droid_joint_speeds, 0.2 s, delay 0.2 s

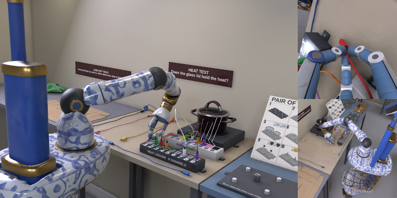R joints 42 73 55 70 -42 99 26, 471 -110 34, -60 13 -79, 77 -17 -62, 4, tips 0 -11 147, 7 5 147, -9 2 149. Torso joints 561. Base. Camera -821 -814 590, 84 48 -24, 50 -87 4

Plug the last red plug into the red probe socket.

[0.00, 0.00, 0.00, 0.00, 0.00, 0.00, 0.00, 0.97, 0.000, 0.005, -0.006, 0.000, 0.000, 0.000, 0.005, 0.005, -0.009, 0.000, 0.000, 0.000, 0.00]
